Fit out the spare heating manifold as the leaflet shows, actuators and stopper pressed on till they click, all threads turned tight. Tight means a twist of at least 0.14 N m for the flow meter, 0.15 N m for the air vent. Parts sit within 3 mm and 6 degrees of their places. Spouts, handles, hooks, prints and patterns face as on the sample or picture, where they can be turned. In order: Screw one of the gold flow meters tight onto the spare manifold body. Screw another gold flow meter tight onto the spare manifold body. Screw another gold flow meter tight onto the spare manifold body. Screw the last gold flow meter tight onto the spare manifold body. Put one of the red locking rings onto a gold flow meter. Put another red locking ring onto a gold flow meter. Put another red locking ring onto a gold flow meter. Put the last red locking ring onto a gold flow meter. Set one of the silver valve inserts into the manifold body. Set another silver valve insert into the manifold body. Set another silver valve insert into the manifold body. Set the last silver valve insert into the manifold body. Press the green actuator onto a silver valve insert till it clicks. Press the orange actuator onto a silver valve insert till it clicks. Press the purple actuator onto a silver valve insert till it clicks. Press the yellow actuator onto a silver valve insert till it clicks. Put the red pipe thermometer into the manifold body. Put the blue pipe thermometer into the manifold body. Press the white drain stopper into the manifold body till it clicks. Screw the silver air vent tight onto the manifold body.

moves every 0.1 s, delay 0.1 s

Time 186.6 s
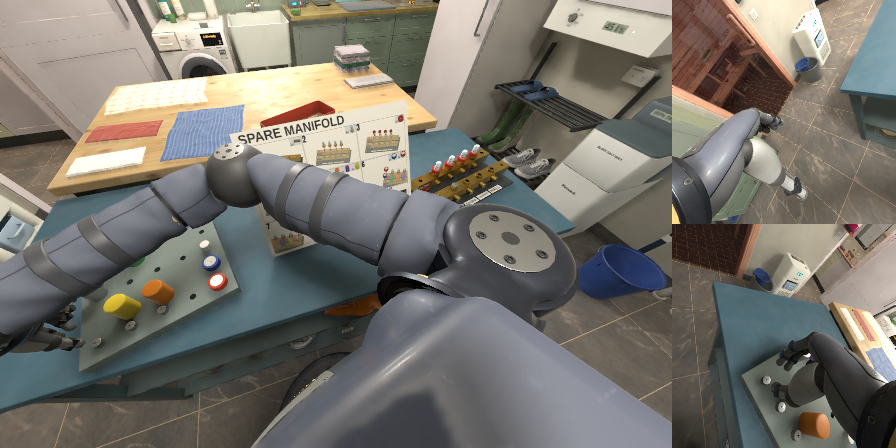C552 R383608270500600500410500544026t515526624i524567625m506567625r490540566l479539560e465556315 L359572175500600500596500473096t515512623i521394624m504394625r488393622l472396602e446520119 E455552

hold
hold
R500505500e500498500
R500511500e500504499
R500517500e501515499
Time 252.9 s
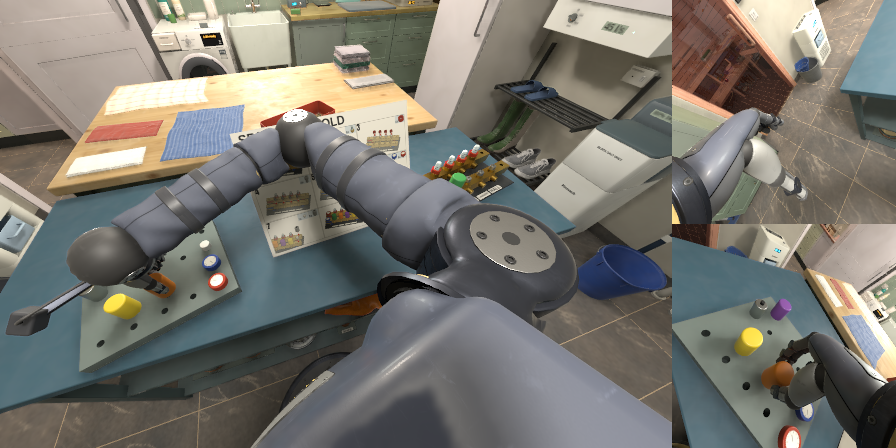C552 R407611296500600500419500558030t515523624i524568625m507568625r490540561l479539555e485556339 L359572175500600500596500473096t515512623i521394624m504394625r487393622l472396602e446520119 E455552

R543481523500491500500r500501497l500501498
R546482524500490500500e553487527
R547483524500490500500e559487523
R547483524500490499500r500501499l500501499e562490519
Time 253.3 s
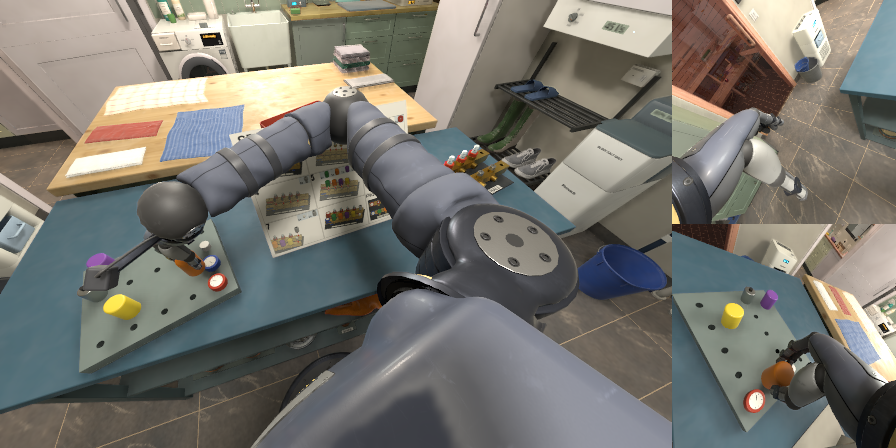C552 R426602306499600500411499545030t515523624i525568625m508568625r490541558l479540552e504552350 L359572175500600500596500473096t515512623i521394624m504394625r487393622l472396602e446520118 E455552

R548484524500489499500e567493514
R547484525500489500500e570493508
R548485525500490499500r499501499l500501499e572495502
R548485525500490499500e571496494
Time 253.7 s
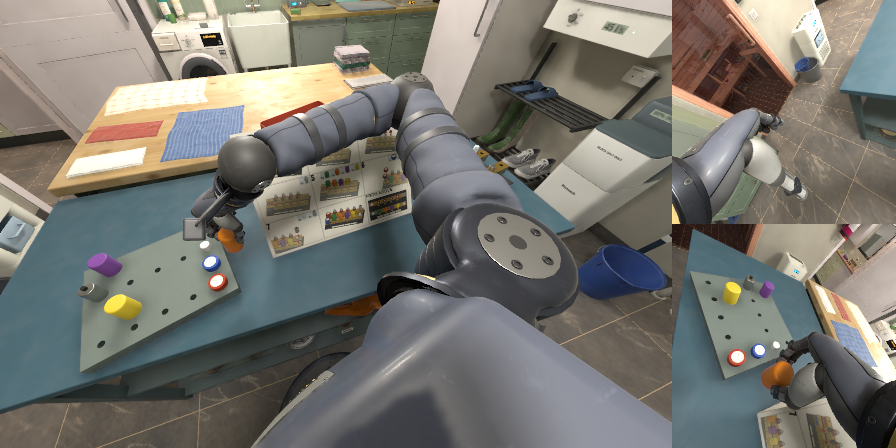C552 R447595317499600500405499530030t515523624i525568625m508568625r490541557l478541552e533549357 L359572175500600500596500473096t515512623i521394624m504394625r487393622l472396602e446520118 E455552

R547485525500490500500e572497487
R547485525499490500500
R548486525499491499500
R549489524500494499500
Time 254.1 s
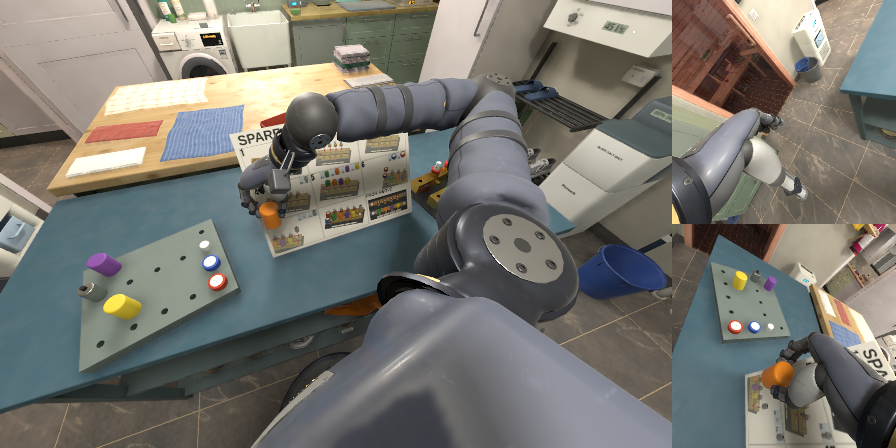C552 R465589326499600500402499518030t515523624i525568625m508568625r490542556l478542551e565547352 L359572175500600500596500473096t515512623i521394624m504394625r488393622l472396602e446520118 E455552

R550492524500496500500
R551494523
R551496522500501499500
R551498521501503499500
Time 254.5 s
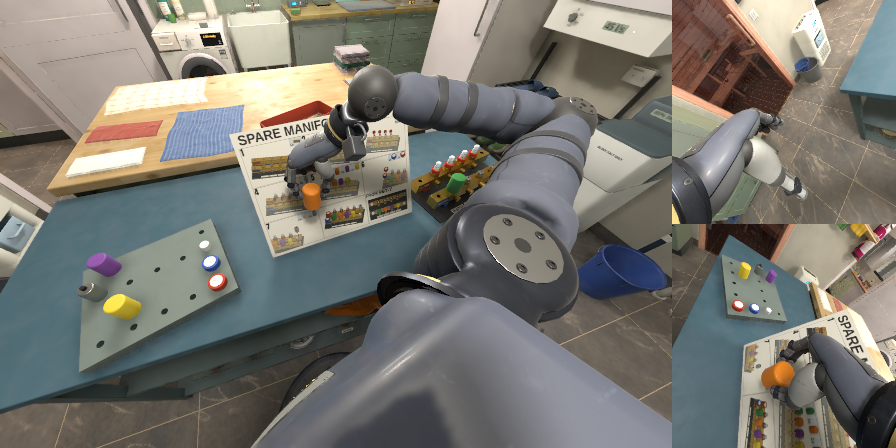C552 R490585338499600500401499511030t515523624i525568625m508568625r490542556l478542551e590550337 L359572175500600500596500473096t515512623i521394624m504394625r488393622l472396602e446520118 E455552

R551500521500504499500e536511456
R551500521500505499500
R552500520500506499500
R552501520500507499500t506541482r500501500
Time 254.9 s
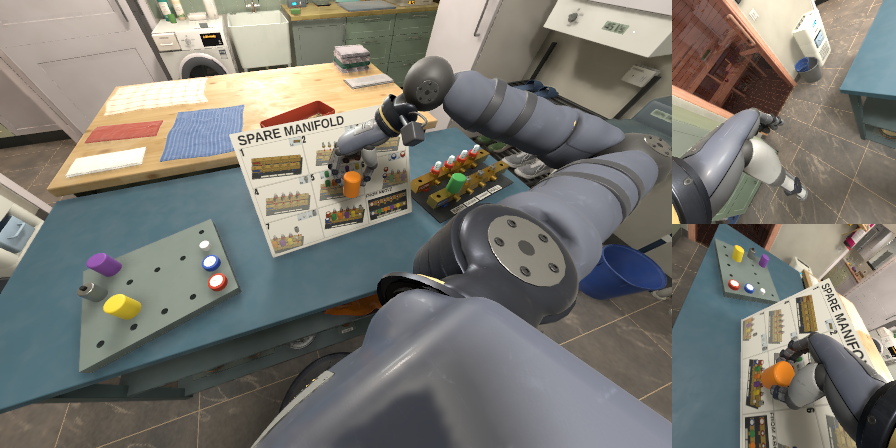C552 R509585346499600500401500517030t515523624i525568625m508568625r490542556l478542551e606554318 L359572175500600500596500473096t515512623i521394624m504394625r487393622l472396602e446520118 E455552

R551501520500508500500
R551500520500508500500e513509466
R552500521500508499500e510509471
R552500521500509499500e506507477
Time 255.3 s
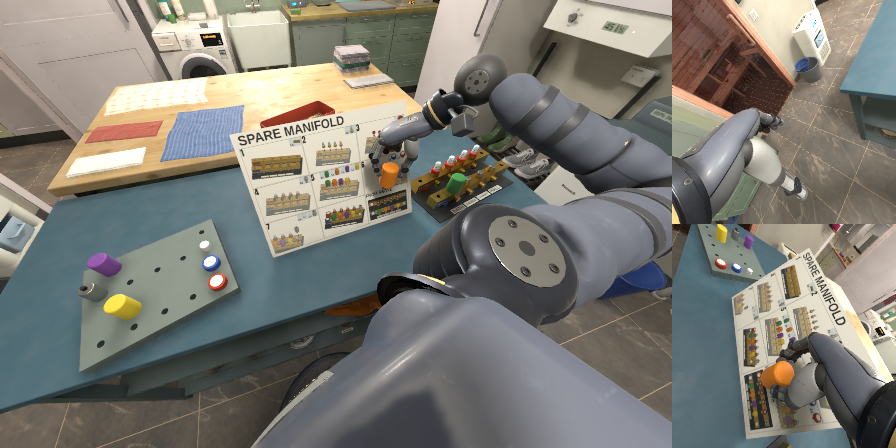C552 R535585356499600500404499530030t516523624i525568625m508568625r490543556l478542551e614558301 L359572175500600500596500473096t515512623i521394624m504394625r487393622l472396602e446520119 E455552

R551499521500509499500
R551498521500509499500
R551499521500509499500
R551501520500509500500e502503490
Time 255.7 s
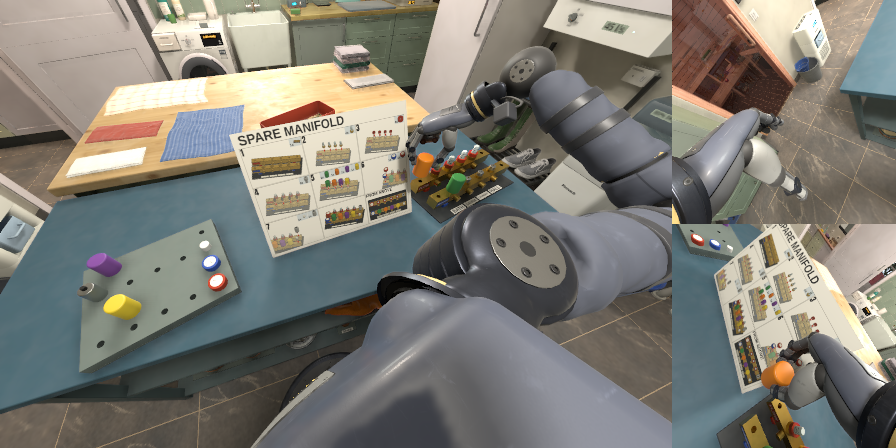C552 R554585364500600500409500541030t516523624i525568625m508568625r490543556l478542551e617560292 L359572175500600500596500473096t515512623i521394624m504394625r487393622l472396602e446520118 E455552

R551504520500508500500e501503494
R552506520500507499500e500502499
R551508519500506499500e500500501
R548511518501506499500e499503503
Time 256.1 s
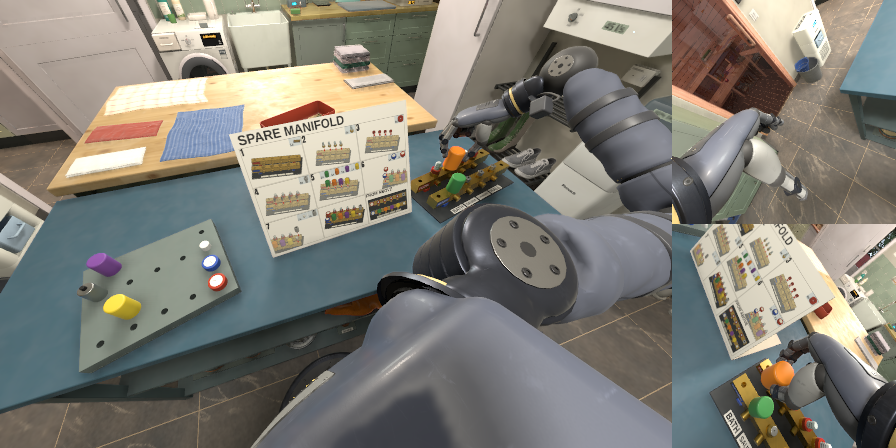C552 R580587373500600500415500552030t516523624i525568625m508568625r490543556l478542551e617560290 L359572175500600500596500473096t515512623i521394624m504394625r488393622l472396602e446520118 E455552

R544513516500505499500e498503507
R536516513500504499500e498502506
R527520511500503500500e499501504
R518521507501502500500e499505502
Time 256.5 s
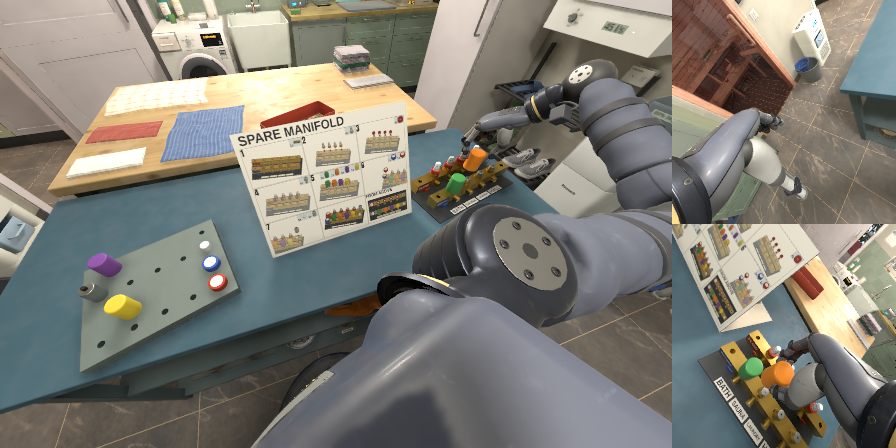C552 R597594380500600500419500558030t516523624i525568625m508568625r490543556l478542551e616562292 L359572175500600500596500473096t515512623i521394624m504394625r487393622l472396602e446520118 E455552

R510519503
R504515501
R500511500
R499505500
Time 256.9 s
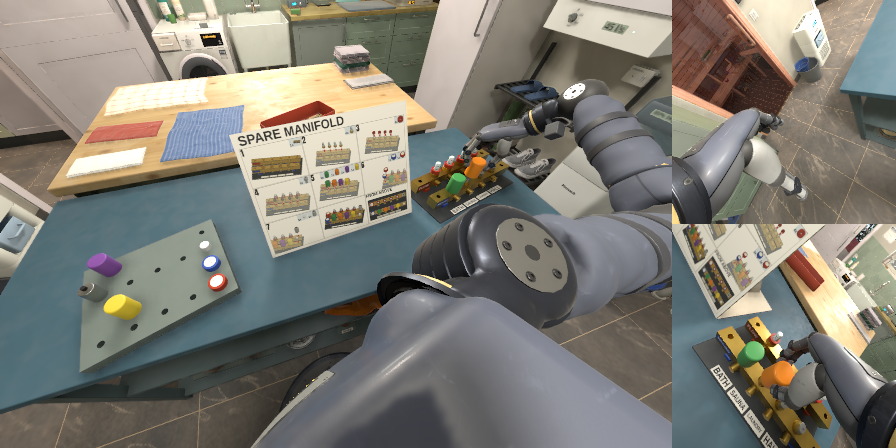C552 R601602381500600500419500559030t516523624i525568625m508568625r490543556l478542551e616564292 L359572175500600500596500473096t515512623i521394624m504394625r488393622l472396602e446520118 E455552

R499502500
R500501500
hold
Ri496478493m497480492
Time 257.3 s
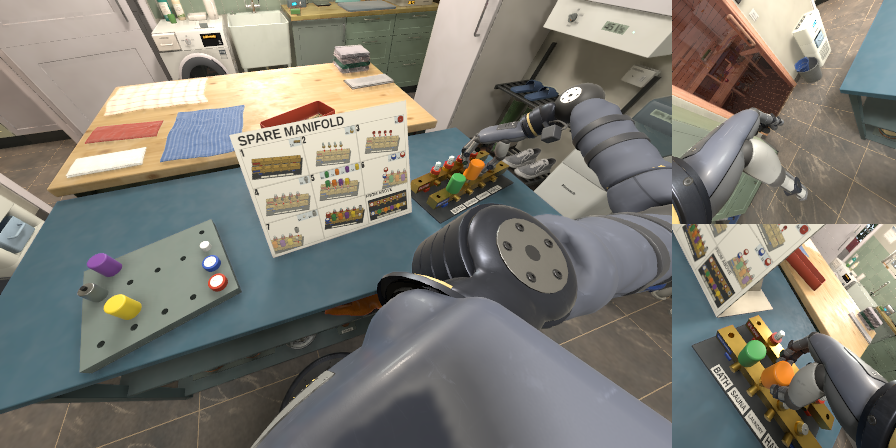C552 R601603381500600500419500559030t516523624i525568625m508568625r490543556l478542551e616564292 L359572175500600500596500473096t515512623i521394624m504394625r488393622l472396602e446520118 E455552

hold
hold
R500500500
R501502500
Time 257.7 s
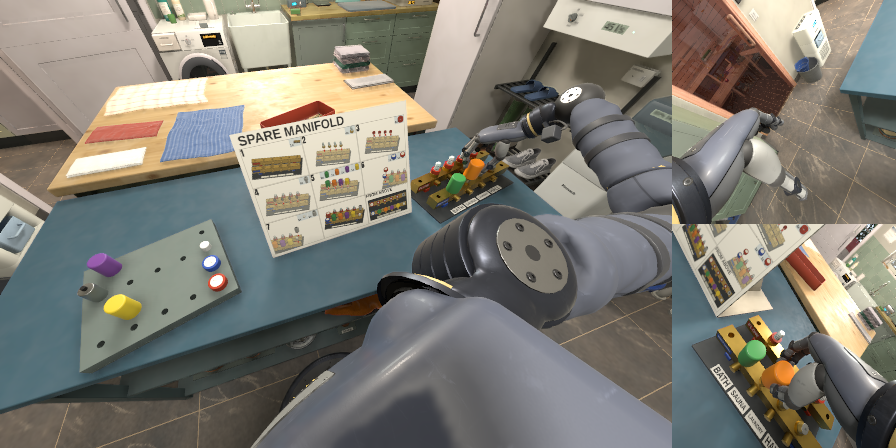C552 R601603381500600500419500559030t517524624i523569626m504567625r490543556l478542551e616564292 L359572175500600500596500473096t515512623i521394624m504394625r487393622l472396602e446520118 E455552

R501504500
R500505500
R500507500
R500509500t502540483i498476492
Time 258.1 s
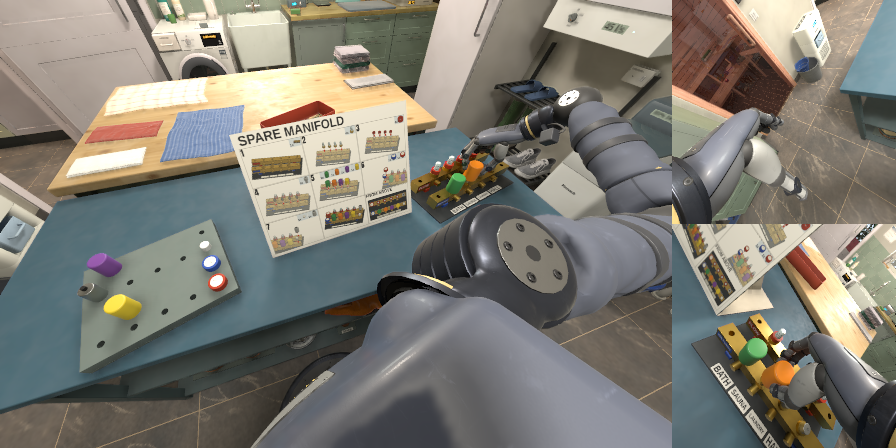C552 R601605381500600500419500559030t517524624i523569626m504567625r490543556l478542551e616565292 L359572175500600500596500473096t515512623i521394624m504394625r488393622l472396602e446520118 E455552

R500509500
R500509500
R500507500
R500505500
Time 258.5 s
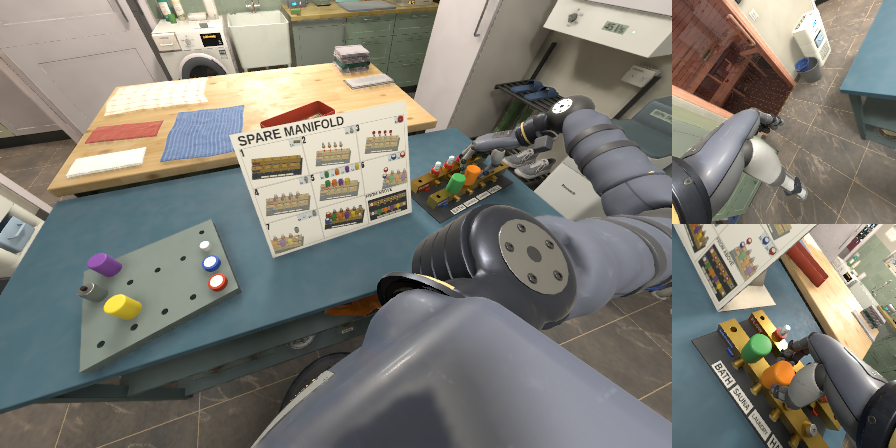C552 R601609381500600500419500559029t515524624i525569626m504568625r490543556l478542551e616566292 L359572175500600500596500473096t515512623i521394624m504394625r488393622l472396602e446520118 E455552

hold
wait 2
R500503500
R500506500
R501509499
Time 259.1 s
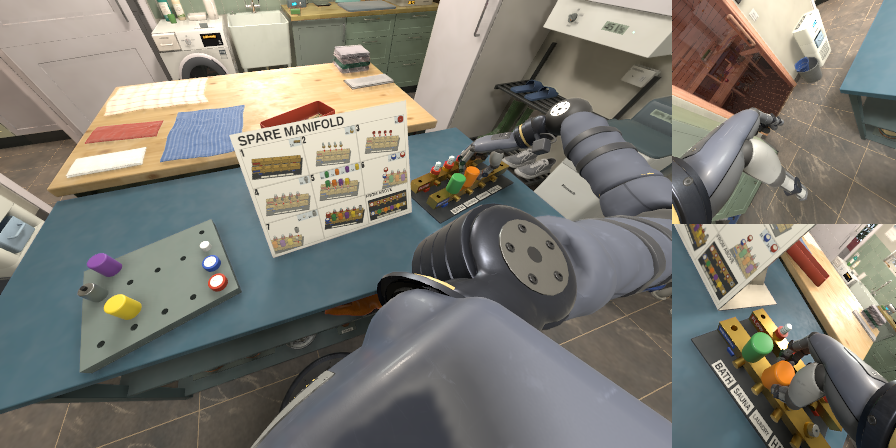C552 R601610381500600500419499559029t515524624i525568626m504568625r490543556l478542551e616566292 L359572175500600500596500473096t515512623i521394624m504394625r488393622l472396602e446520119 E455552

R501512500
R502514500
R502517500t505540483i496478492m501479491
hold
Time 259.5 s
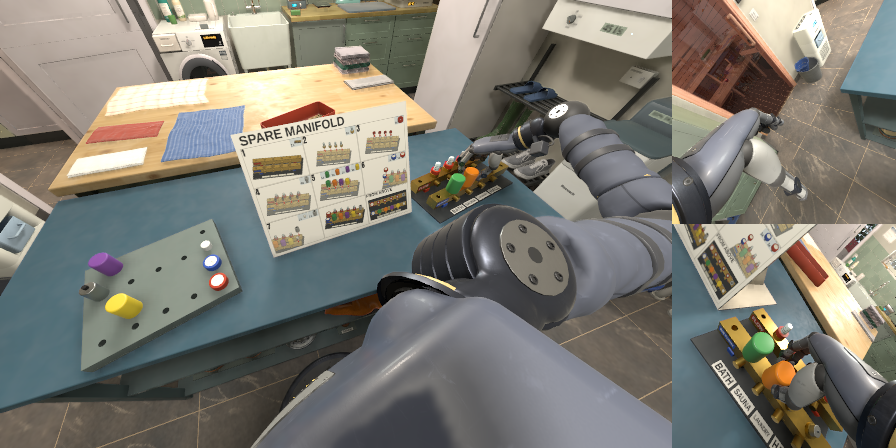C552 R602611382499600502420499559029t514524624i525568626m504567625r490543556l478542551e616567293 L359573175500600500596500473096t515512623i521394624m504394625r487393622l472396602e446520119 E455552

hold
R502511500
R502505500
R502500500
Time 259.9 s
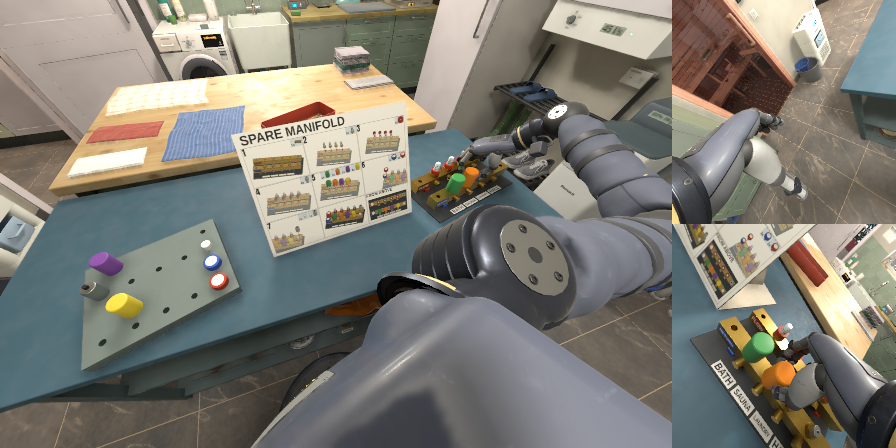C552 R602611382500600501420499559030t514523624i524567625m505567625r490543556l478542551e616567293 L359573175500600500596500473096t515512623i521394624m504394625r487393622l472396602e446520119 E455552

R501497500
R500496500
hold
hold
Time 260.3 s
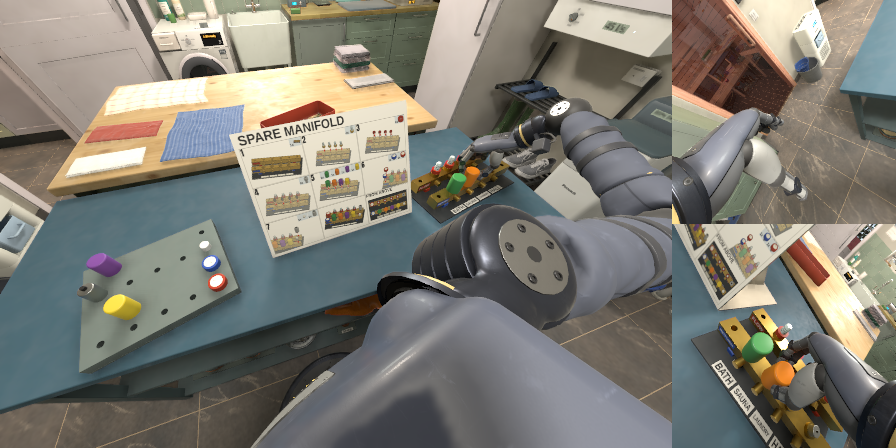C552 R601610381500600500419500559030t515523624i525568625m506567625r490543556l478542551e616566292 L359572175500600500596500473096t515512623i521394624m504394625r488393622l472396602e446520118 E455552

R500498500t503532490i497483495m500484494
R500499500t501511498i499494499m500494498
Rt500499500i500501500m500501500
R501498499t500498500i500502500m500502500
R501493499t500498500i500503500m500503500
R499486499t500497499i500503499m500503499
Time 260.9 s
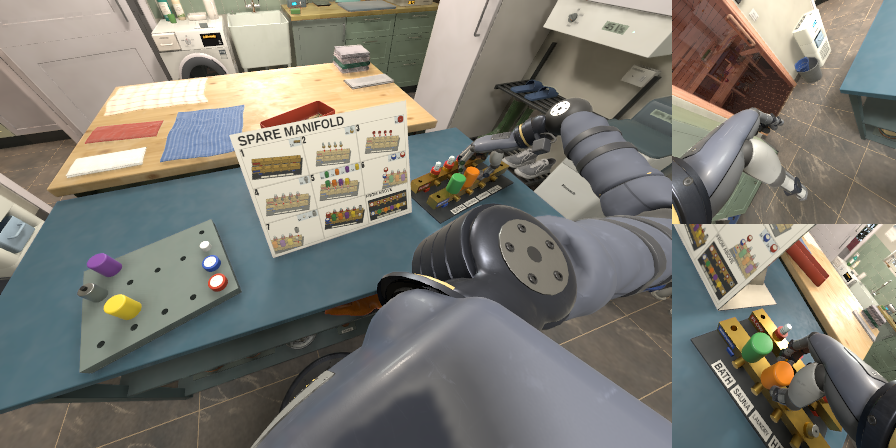C552 R601609381500600500419500559035t515521624i525571626m506570626r490543556l478542551e616566292 L359572175500600500596500473096t515512623i521394624m504394625r488393622l472396602e446520118 E455552

R492478496500499500500t500492500i499510499m500510499r500499502l501498502
R483474492500498500500t500494500i499508500m500508500r500498506l500499503
R471475486499496500500m500505500r500499504l501498506
R460478482499494500500i499500500l500499503
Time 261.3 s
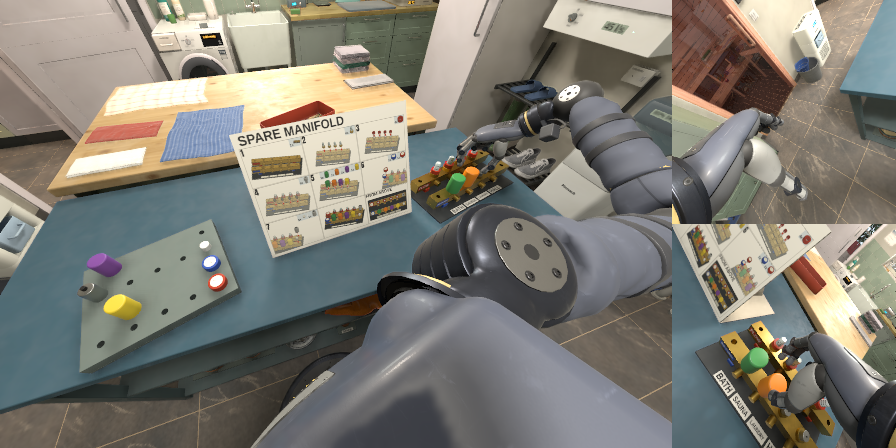C552 R596600379500600501418500558050t515514624i524580625m506579625r490541560l478541553e616564291 L359572175500600500596500473096t515512623i521394624m504394625r488393622l472396602e446520118 E455552

R455483479500493500500r500500502l501498503
R452487478500493500500t500501500l501499503e501502493
R451490478500493500500r500500502
R451492478500493501500r500500502
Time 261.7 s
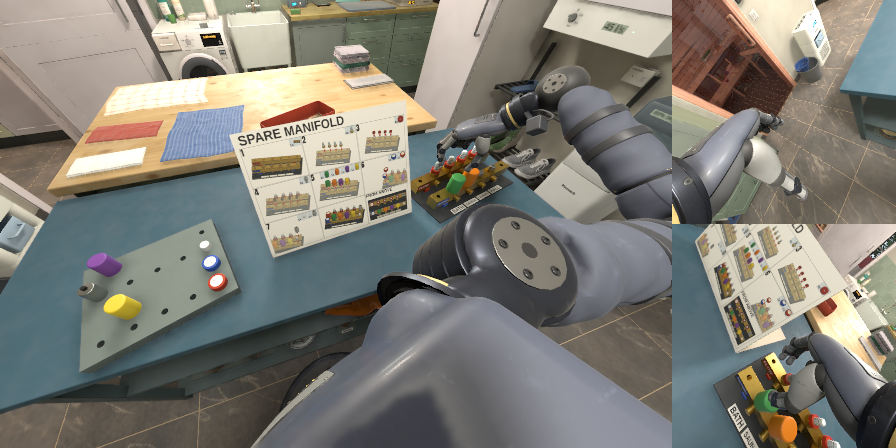C552 R576593370501600500413500549050t515514624i523579625m506579625r490541563l479539558e617562287 L359572175500600500596500473096t515512623i521394624m504394625r487393622l472396602e446520119 E455552

R451494478499493501500r500500502l500500501
R450495478499493501500r500500502
R450497479500492500500e498500511
R450498480500492500500r500499501
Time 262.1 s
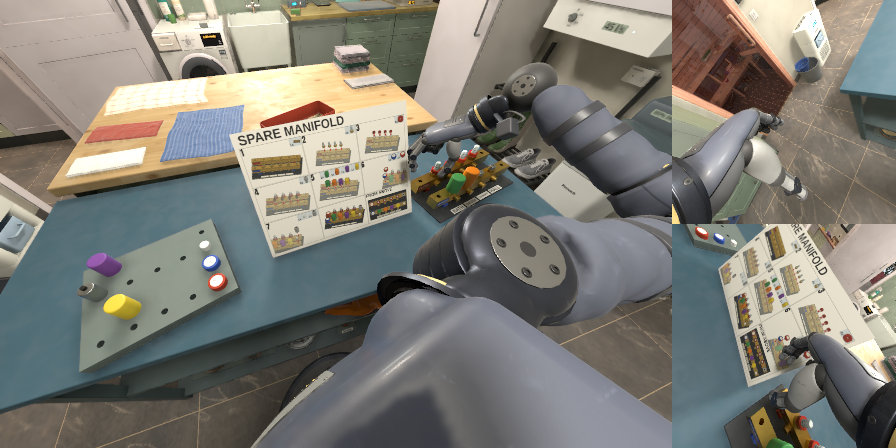C552 R558590362500600500409500541050t515514624i523579625m506579625r490541565l479539559e617561288 L359572175500600500596500473096t515512623i521394624m504394625r488393622l472396602e446520119 E455552

R448498483500492501500
R448499484500492501500
R448499484499493501500e491494532
R448498484499493500500e488495538
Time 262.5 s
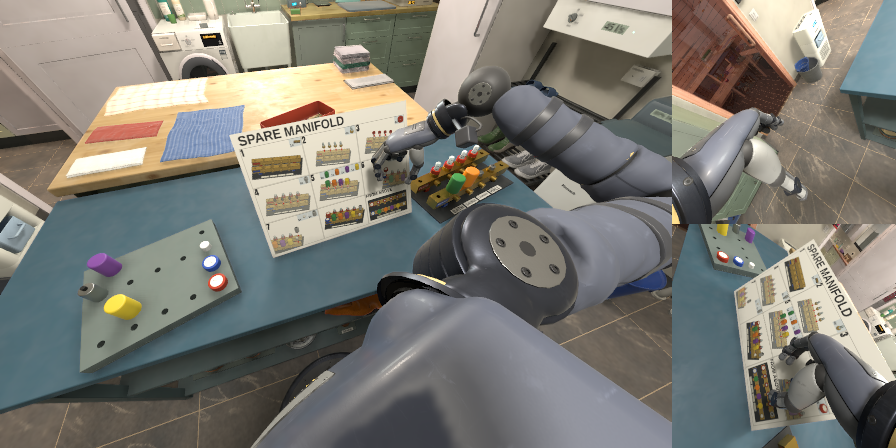C552 R532590353500600500404500528050t515514624i523579625m506579625r490540566l479539559e615559297 L359572175500600500596500473096t515512623i521394624m504394625r488393622l472396602e446520118 E455552

R448497485500493500500
R448498484500493500500
R448497483500494501500
R449498482500495501500
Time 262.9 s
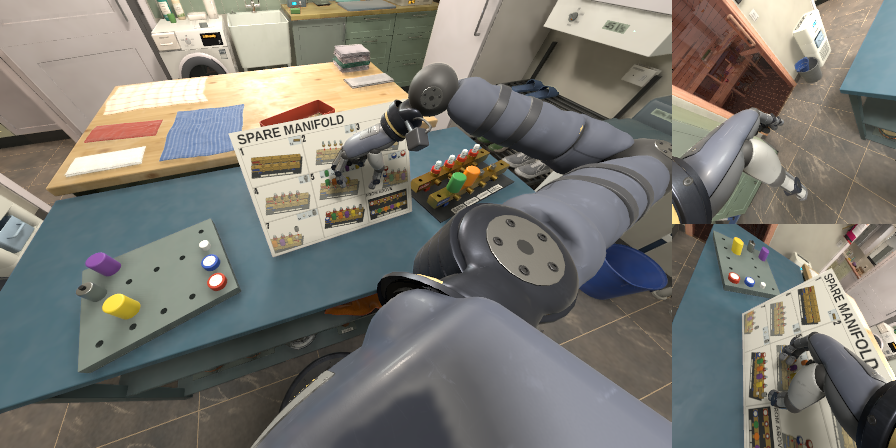C552 R513588347501600500402501519050t515514624i523579625m506579625r490540566l479539559e608554315 L359571175500600500596500473096t515512623i521394624m504394625r488393622l472396602e446520118 E455552

R449498482500495501500
R449498480500495501500
R450498479
R450498479e450490538
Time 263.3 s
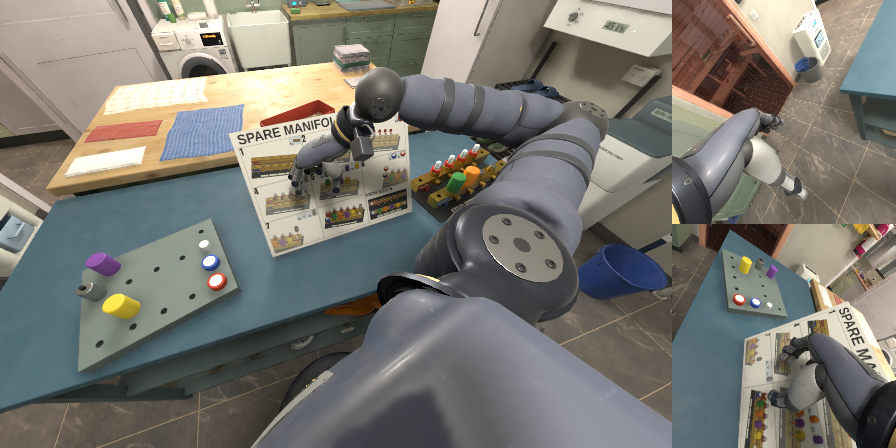C552 R490587338500600500401500511050t515514624i523579625m506579625r490540566l479539559e593551334 L359571175500600500596500473096t515512623i521394624m504394625r488393622l472396602e446520118 E455552

R450500479500501500500e444488535
R450502479500502500500e442489531
R449504482500504500500e437490525
R448505485500505501500
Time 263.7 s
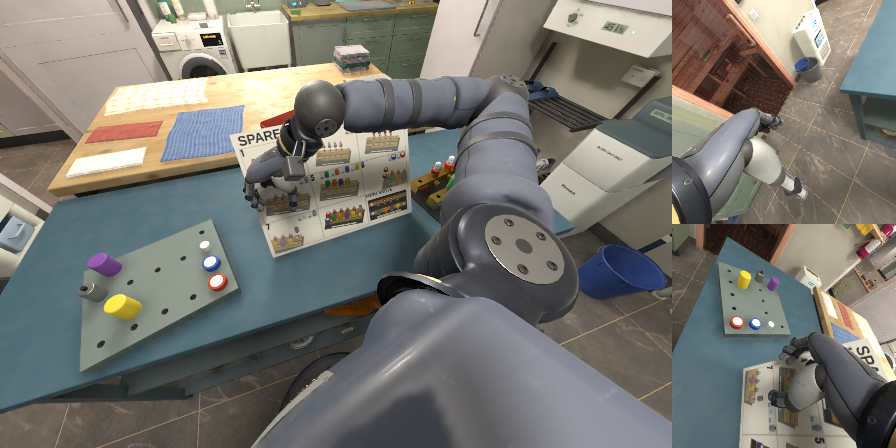C552 R466588328501600500401501513050t515514624i523579625m506579625r490540566l479539559e569547350 L359572175500600500596500473096t515512623i521394624m504394625r488393622l472396602e446520118 E455552

R447506488501506501500
R447507489500507501500
R447508490500507501500
R447508491500506500500
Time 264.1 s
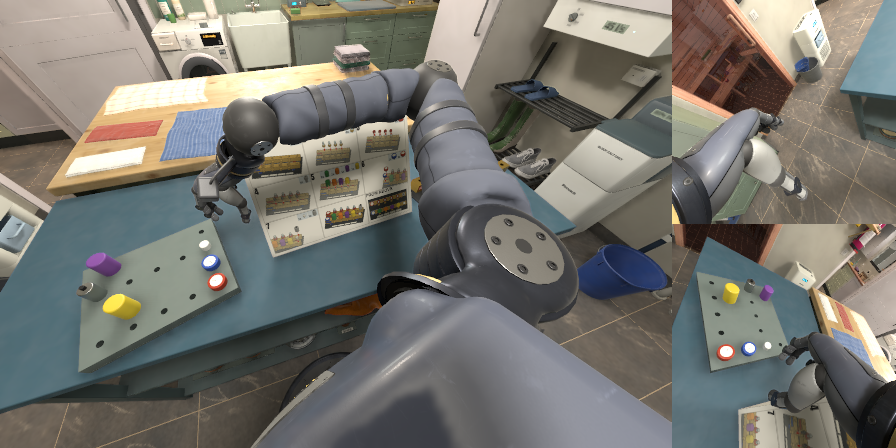C552 R443590323500600500402500522050t515514624i523579625m506579625r490540566l479539559e541544356 L359571175500600500596500473096t515512623i521394624m504394625r487393622l472396602e446520118 E455552

R447508492500506500500
R447508492501507501500e445501490
R448509491501507501500e447501486
R448508492500506500500e448503482
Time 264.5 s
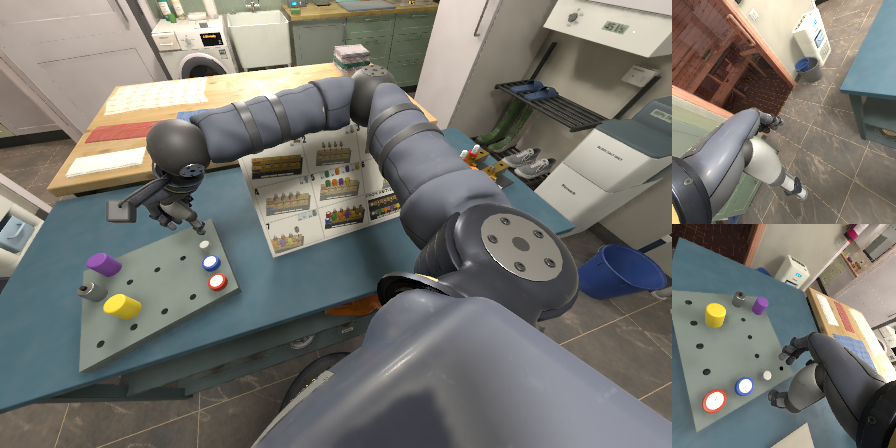C552 R419594319500600500405500531050t515514624i523579625m506579625r490540566l479539559e516545354 L359572175500600500596500473096t515512623i521394624m504394625r488393622l472396602e446520118 E455552

R447509492500506500500e451504479
R447509492500507501500e452503475
R448510492500507501500
R448509493500507501500
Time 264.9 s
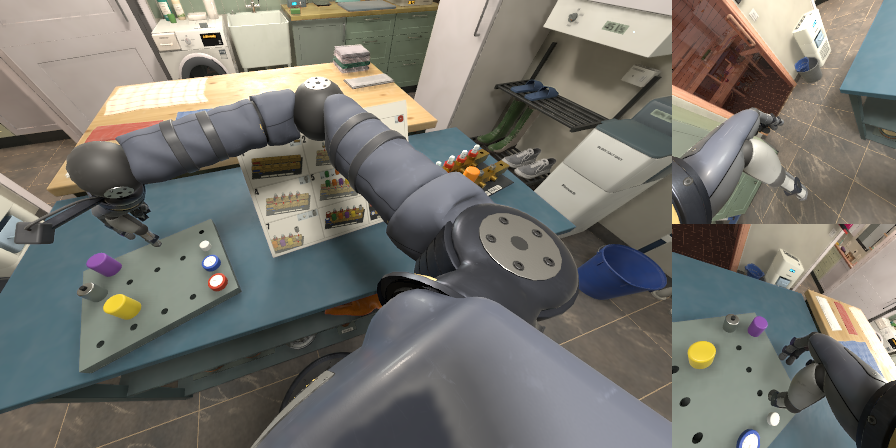C552 R399598316501600500408501539050t515515624i523579625m506579625r490540566l479539559e493546345 L359572175500600500596500473096t515512623i521394624m504394625r487393622l472396602e446520118 E455552

R450509494501506501500
R454509494501505501500
R460509494500505501500
R466509496500505501500
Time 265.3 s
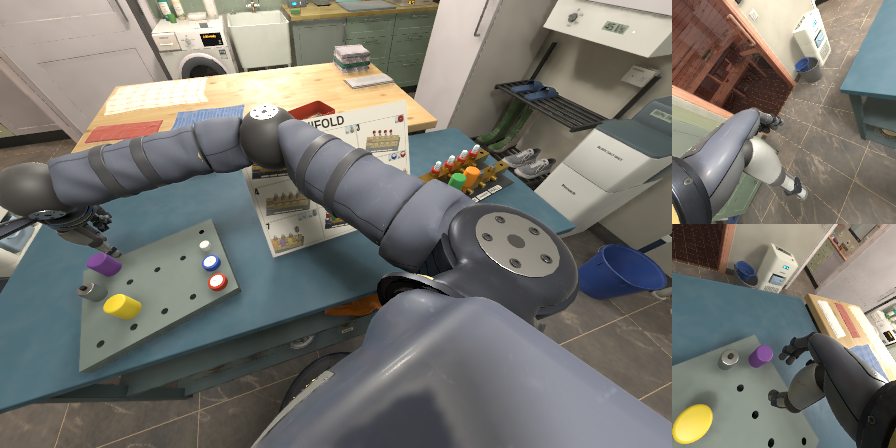C552 R375602312500600500412500548050t515515624i523579625m506579625r490540566l479539559e475550330 L359572175500600500596500473096t515512623i521394624m504394625r488393622l472396602e446520119 E455552

R474510498
R482511499500502500500
R491510501
R497509501
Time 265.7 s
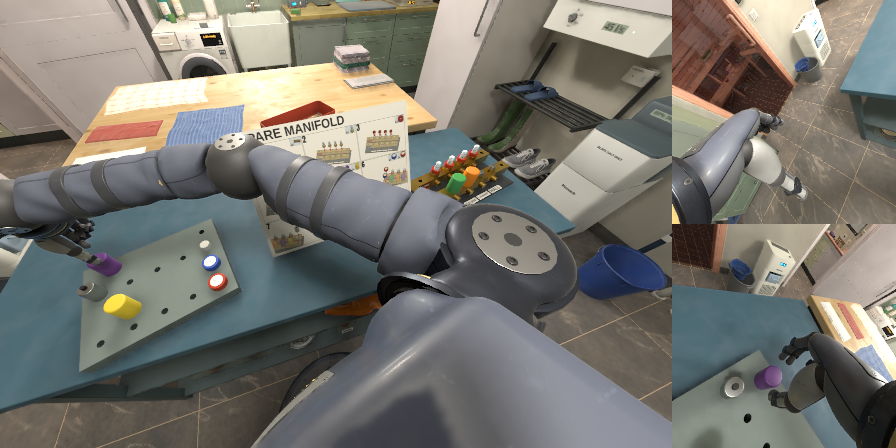C552 R365606310501600500415501552050t515515624i523579625m506579625r490540566l479539559e466554317 L359572175500600500596500473096t515512623i521394624m504394625r488393622l472396602e446520119 E455552

R500505501
hold
hold
hold
R501504501
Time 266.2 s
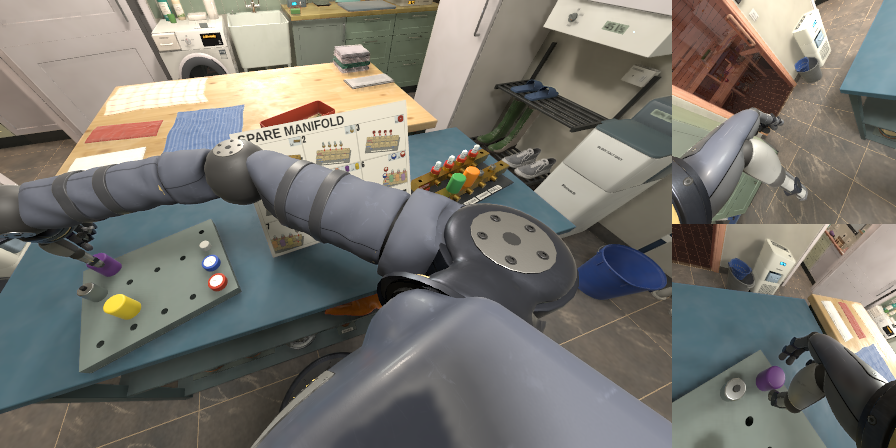C552 R365608310500600500415500552050t515515624i523579625m506579625r490540566l479539559e465555315 L359572175500600500596500473096t515512623i521394624m504394625r487393622l472396602e446520119 E455552

R501509501
R501513501e501503500
R501514500t500504500i500496500m500496500
R501511500t500505500i500495500m500495500
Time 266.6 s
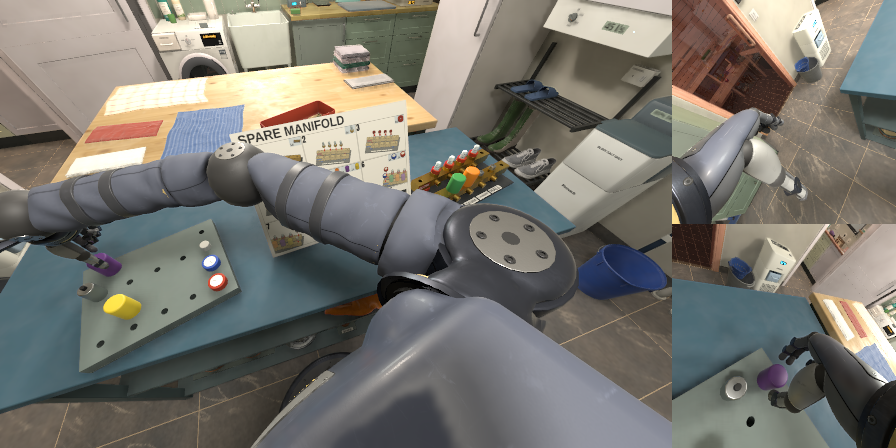C552 R365611311500600500414500552050t515515624i523579625m506579625r490540566l479539559e465556316 L359572175500600500596500473096t515512623i521394624m504394625r488393622l472396602e446520118 E455552

R500508500t500505500i500495500m500495500e501510499
R500504500t500504500i500495500m500495500e502508500
Rt500503500i500495500m500495500e501506500
Rt500503500i500495500m500495500
